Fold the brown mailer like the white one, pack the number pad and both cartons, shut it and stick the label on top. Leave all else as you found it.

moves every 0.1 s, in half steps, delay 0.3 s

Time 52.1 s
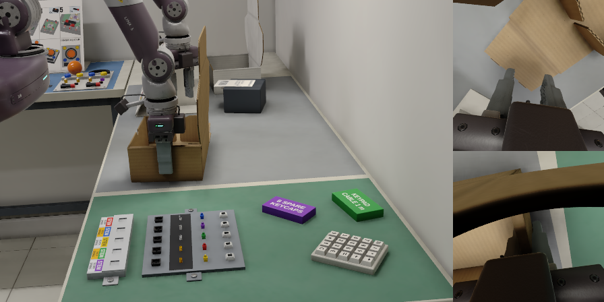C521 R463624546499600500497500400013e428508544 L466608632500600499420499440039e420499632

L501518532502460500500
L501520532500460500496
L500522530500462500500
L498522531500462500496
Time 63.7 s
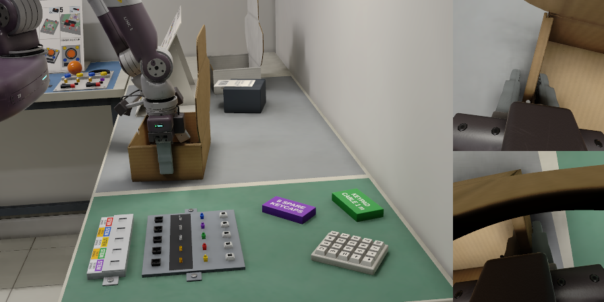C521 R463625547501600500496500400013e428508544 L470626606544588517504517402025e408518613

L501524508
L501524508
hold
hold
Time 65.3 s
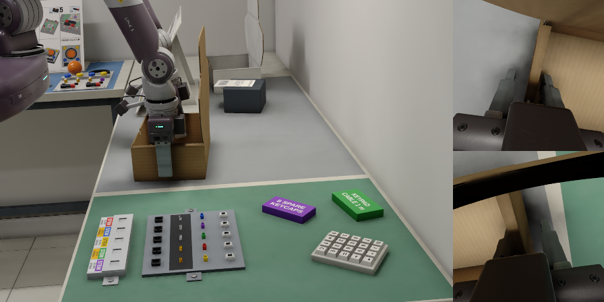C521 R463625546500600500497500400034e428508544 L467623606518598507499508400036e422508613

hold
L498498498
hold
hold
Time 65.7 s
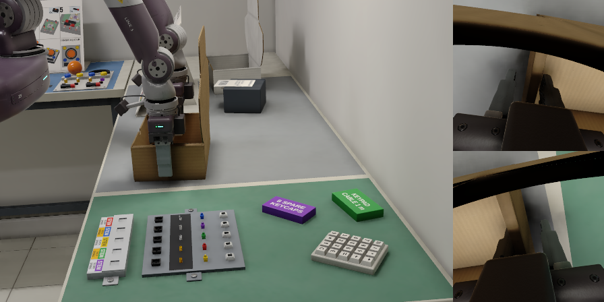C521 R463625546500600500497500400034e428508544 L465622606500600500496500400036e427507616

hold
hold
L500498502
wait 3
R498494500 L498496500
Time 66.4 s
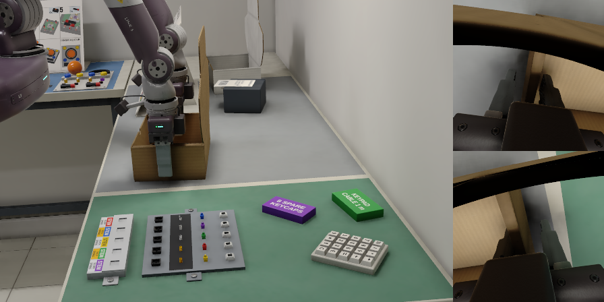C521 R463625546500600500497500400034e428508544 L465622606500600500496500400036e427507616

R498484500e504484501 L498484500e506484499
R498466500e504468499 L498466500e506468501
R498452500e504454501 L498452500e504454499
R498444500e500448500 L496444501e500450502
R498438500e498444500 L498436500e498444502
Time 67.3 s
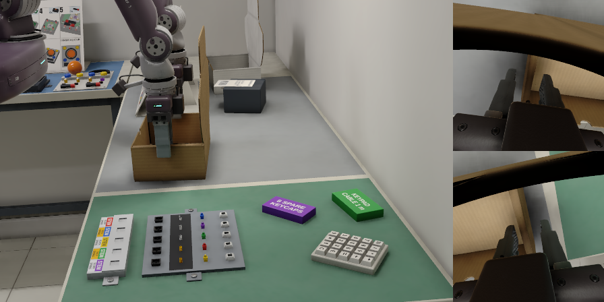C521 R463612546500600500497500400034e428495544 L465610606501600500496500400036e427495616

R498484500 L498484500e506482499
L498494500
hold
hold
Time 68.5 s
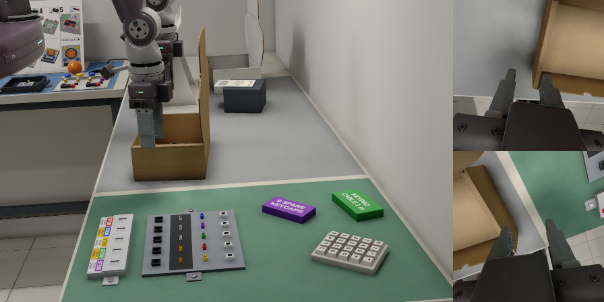C521 R457603532500600500476500403054e427484536 L458597612500600500496500400036e424480619

R462500409498538500506 L456490547
R462500409500538500500 L456492547
R462500411500538500507 L456494547500500500503
R464500410498538500500 L458492547
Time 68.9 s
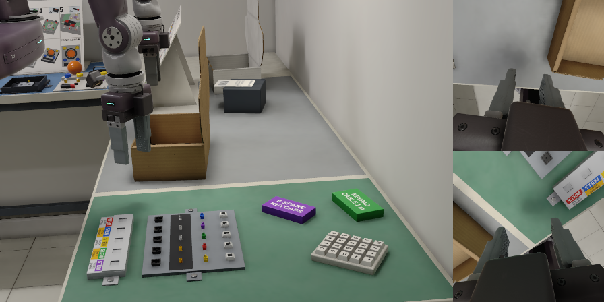C521 R450604513500600500451500413067e424483523 L449593621500600499497499400036e419474625

R462500409498538500507 L458492547
R462500409498538500500 L459494549
R462500409498538500506 L457494549
R464500408498538500500 L457494549502498500500
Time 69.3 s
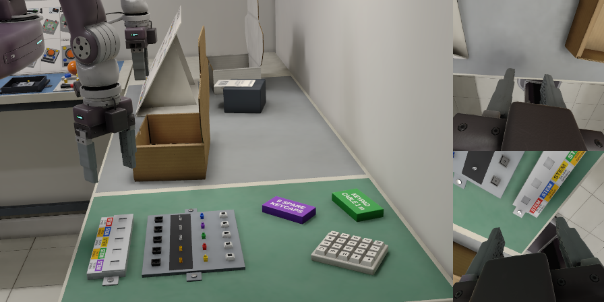C521 R443604495500600501429500429081e419483510 L441592630500600499497499400039e415471631

R462500411498538500507 L457494549
R462500411498538500500 L457494549
R465500416498536500500 L460494544
R478500445498524500500 L474496530
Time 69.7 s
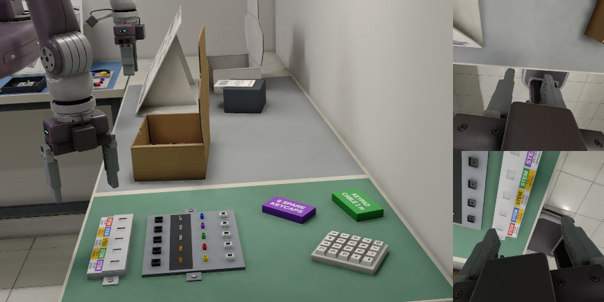C521 R436605476500600501413501451094e413485498 L432591640501600499498499400039e411468637

R491498477
hold
hold
R498498502 L498498502
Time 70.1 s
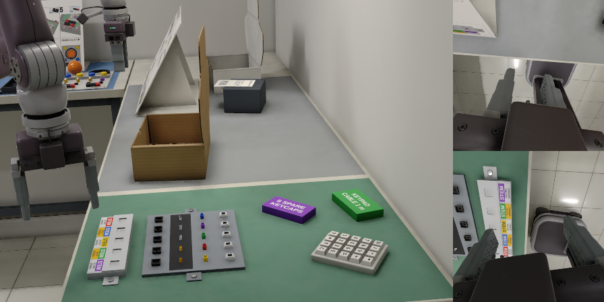C521 R430605462500600501405500470094e407488488 L425590647501600500498500400039e406466643

hold
R496498503
R496498503
hold
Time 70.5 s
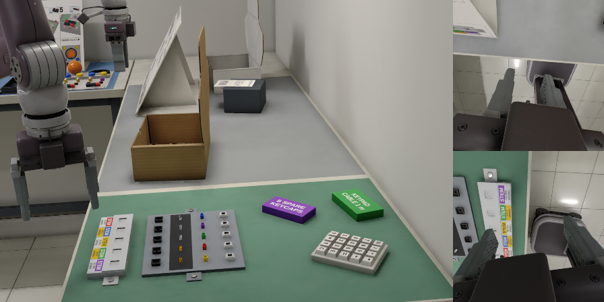C521 R430605462500600500405500470094e407488488 L426590647500600500498500400039e406466643

hold
B500498503
B501491510
B502481521
B504470533
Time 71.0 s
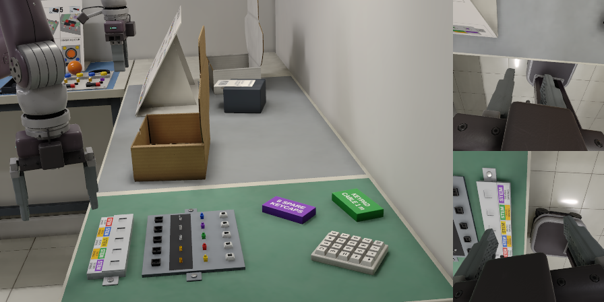C521 R430605462500600500405500470094e407488488 L426590647500600500498500400039e406466643

B506461544
B507452554
B508445562
B510439569
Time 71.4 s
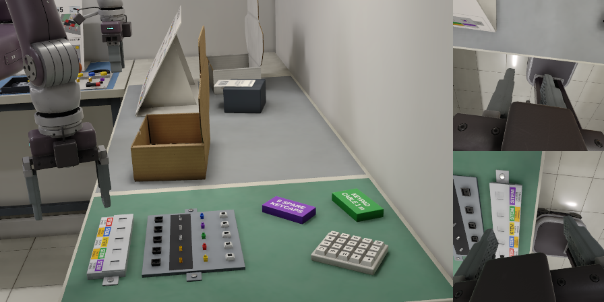C521 R437605461500600499406500465094e413488485 L423590645501600500503500400039e404466639

B511435574
B512432578
B512431579
B513430579
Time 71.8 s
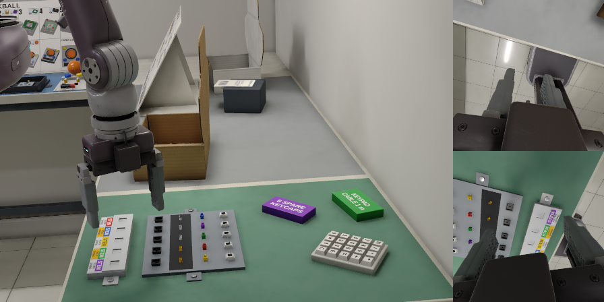C521 R461605455500600500414500449094e433488475 L415590635501600500521500402039e397466626

B512432577
B511435573
B509441567
B508447561
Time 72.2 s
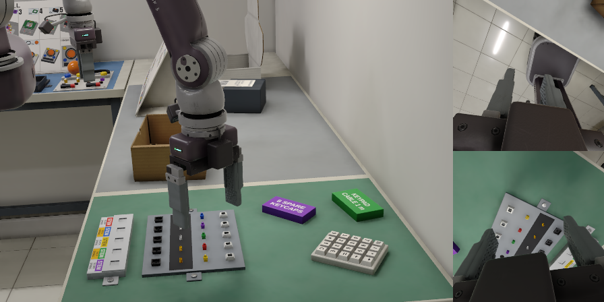C521 R493605455500600500428500431094e461488469 L408590619501600500542500409039e392466607

B507455552
B506463542
B504472532
B502482520
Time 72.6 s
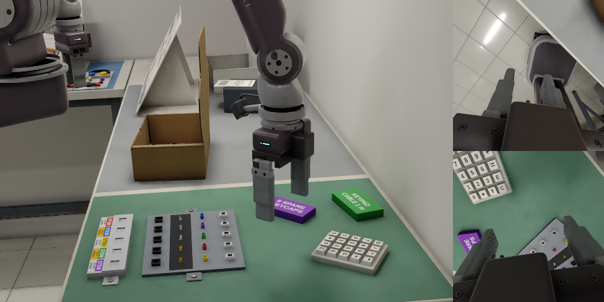C521 R521605461500600500443500418094e487488468 L405590605500600500559500419039e392466591

B501492509
hold
hold
hold
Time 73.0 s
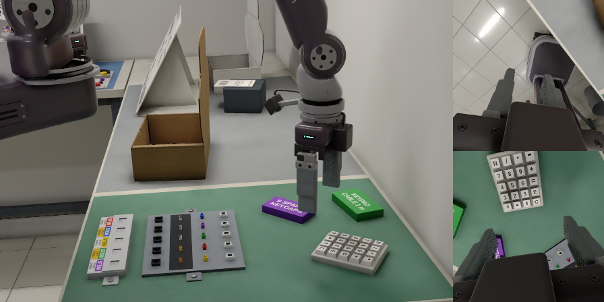C521 R534605466500600500451500413094e499488470 L404590598500600500567500426039e393466582

hold
hold
hold
hold
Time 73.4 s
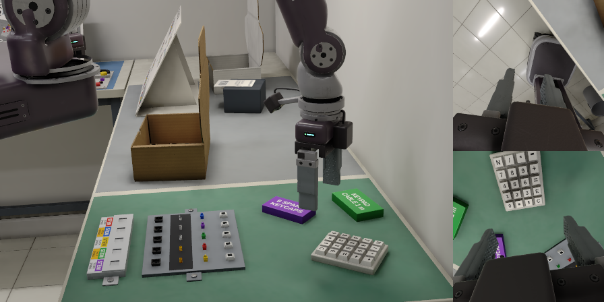C521 R534605467500600500451500413094e500488470 L404590599501600500567500426039e393466582

hold
R521528491
R544558481500502500500
R549578479
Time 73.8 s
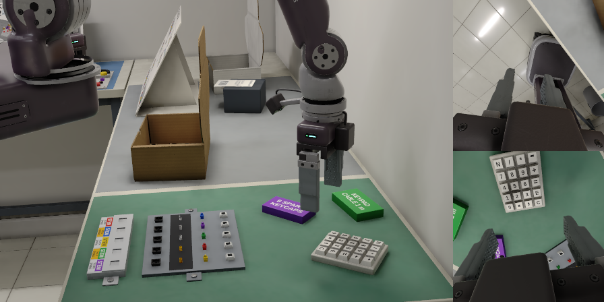C521 R534605467500600500451500413094e500488470 L404590598500600500567500426039e393466582

R541578480500502498500
R523572489500502498500
R505558495
R498538500
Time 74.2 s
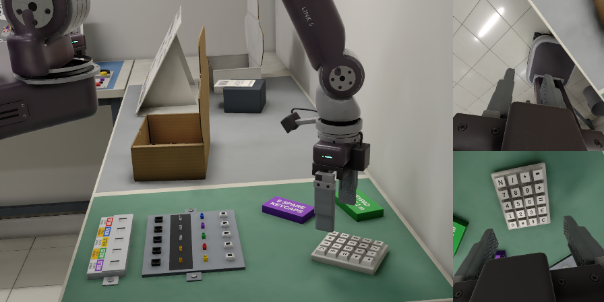C521 R541615464499600500451500413094e505499468 L404590598500600500567500426039e393466582

R498522500
hold
hold
hold
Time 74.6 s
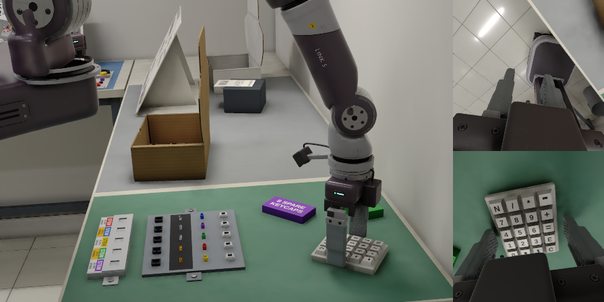C521 R545628462499600500450500414094e509511467 L404590598500600500567500426039e393466582

R498498500500500500496
hold
R498498500500500500496
hold
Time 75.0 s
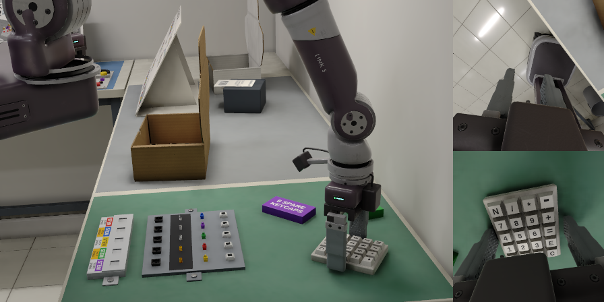C521 R545629462500600500450500414094e509512467 L404590598500600500567500426039e393466582

R498498498500500498496
hold
R498498500500500500496
hold
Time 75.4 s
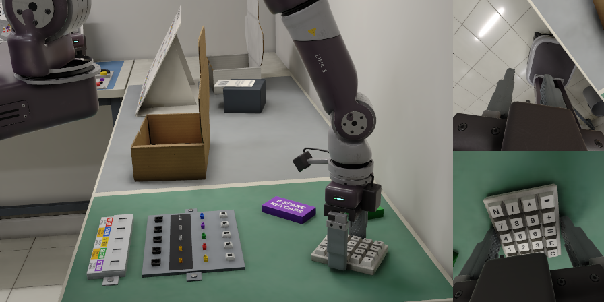C521 R545629462500600500450500413086e509513467 L404590598500600500567500426039e393466582

R498498500
hold
R496492501
R498464500
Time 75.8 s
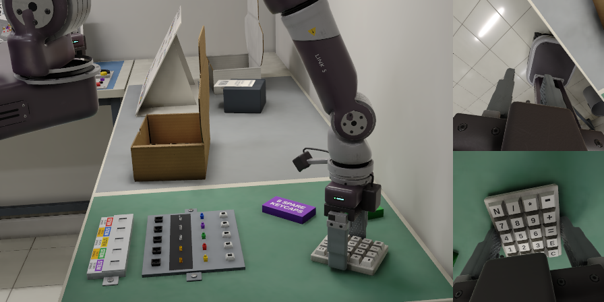C521 R545629462500600500450500414084e509513467 L404590598500600500567500426039e393466582

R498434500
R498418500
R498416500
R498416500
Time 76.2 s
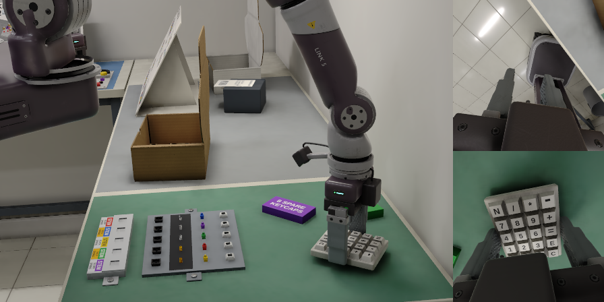C521 R545625462500600500450500413084e508510467 L404590598500600500567500426039e393466582

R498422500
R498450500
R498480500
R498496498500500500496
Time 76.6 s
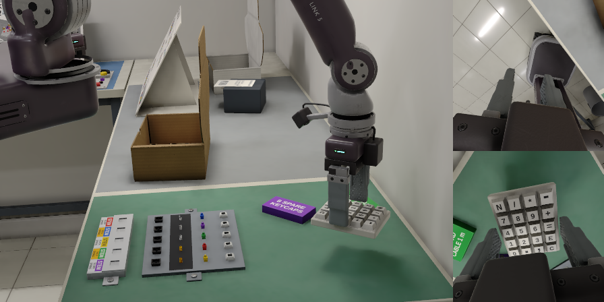C521 R545608462500600500450500413084e504497468 L404590598500600500567500426039e393466582

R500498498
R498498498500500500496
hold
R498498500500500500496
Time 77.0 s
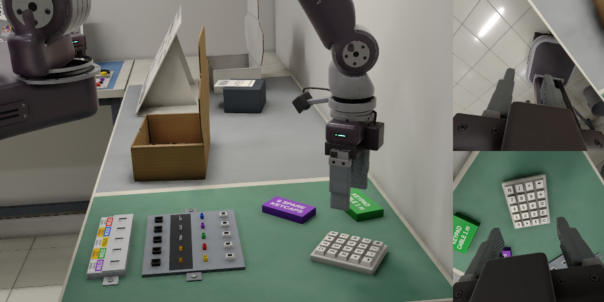C521 R545604462500600500450500414076e502492468 L404590598500600500567500426039e393466582

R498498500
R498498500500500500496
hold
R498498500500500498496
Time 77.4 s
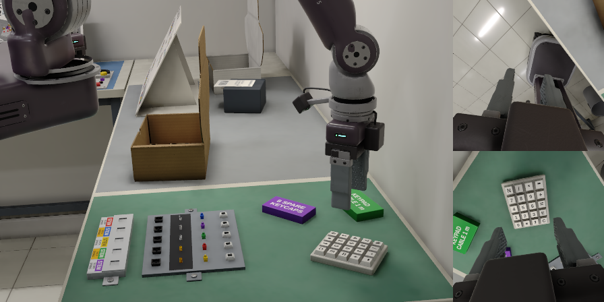C521 R545604462500600500450500414068e503492468 L404590598500600500567500426039e393466582

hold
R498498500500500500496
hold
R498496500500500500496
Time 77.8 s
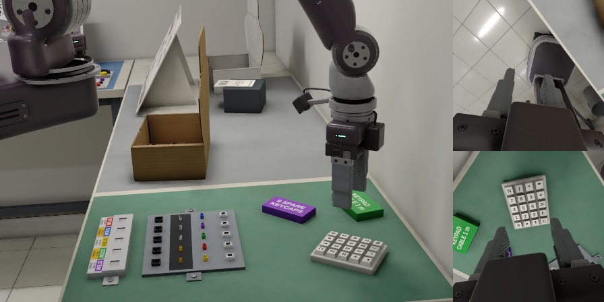C521 R545604462500600500450500414060e503492468 L404590598500600500567500426039e393466582

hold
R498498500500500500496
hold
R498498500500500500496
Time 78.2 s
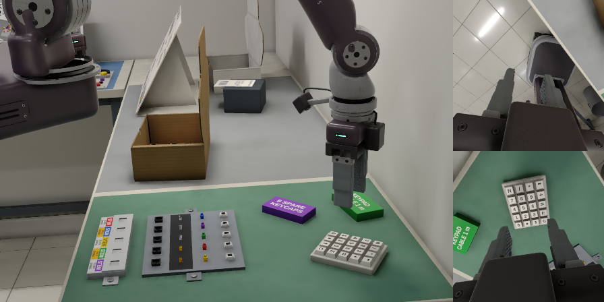C521 R545604462500600500450500414052e503492468 L404590598500600500567500426039e393466582

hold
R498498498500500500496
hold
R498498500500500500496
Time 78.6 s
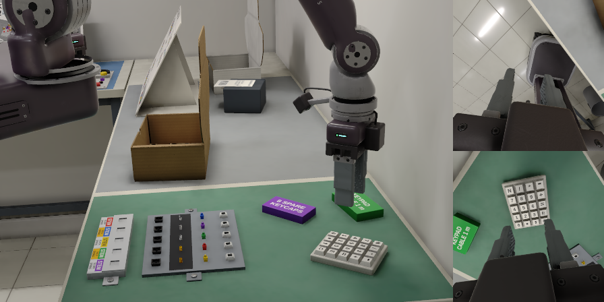C521 R545604462500600500450500414044e503492468 L404590598500600500567500426039e393466582

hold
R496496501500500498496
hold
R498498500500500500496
